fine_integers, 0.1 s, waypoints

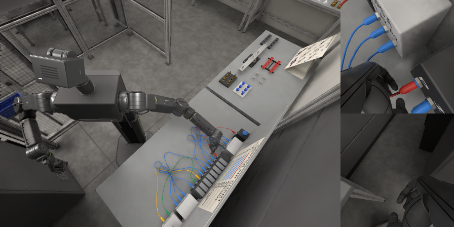R 318 -267 137, -6 71 -71, 63 -52 -58, 10, tips 14 23 91, 14 55 92, 6 37 62, -8 34 55, -18 33 50. L 223 690 51, 63 -24 -73, 54 -54 65, 8, tips 14 -25 90, 15 -54 91, 5 -36 63, -8 -34 56, -18 -33 50. Base. Camera 476 355 1160, -46 3 -89, 2 100 2
31817,-26724,13735,-22255,-8167,-2591,1033,1409,2302,9096,1444,5521,9159,555,3668,6190,-833,3366,5519,-1756,3300,5007,22340,68973,5112,22713,10834,6804,791,1425,-2469,9015,1478,-5390,9132,527,-3649,6259,-822,-3369,5605,-1829,-3326,4995,0,0,0

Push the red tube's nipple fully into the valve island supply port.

31700,-26798,13754,-22251,-8166,-2590,1026,1486,2214,9117,1409,5644,9149,555,3670,6200,-840,3424,5452,-1816,3318,5001,22320,68966,5096,22719,10838,6811,135,1425,-2868,9015,1478,-4890,9132,525,-3654,6273,-825,-3400,5556,-1795,-3331,4922,-4,0,-1
